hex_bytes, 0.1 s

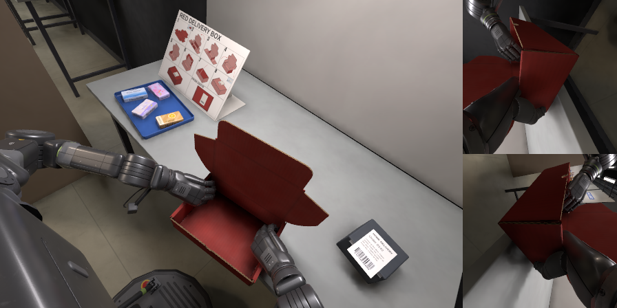R 182 608 183, 46 72 52, -75 0 66, 4, tips 13 37 123, 20 55 123, 4 56 125, -12 58 121, -27 58 109. L -20 607 331, 39 73 56, -82 -1 57, 4, tips 14 -39 123, 20 -58 123, 4 -58 124, -12 -58 120, -27 -61 109. Base. Camera 635, 9 78 62, 99 -11 0

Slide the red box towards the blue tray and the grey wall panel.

79E7DA85581D806826FFF8008008008008008008008008008008008008008008007877D087682880A822FFF80080080080080080080580C801800800800800800800800800800
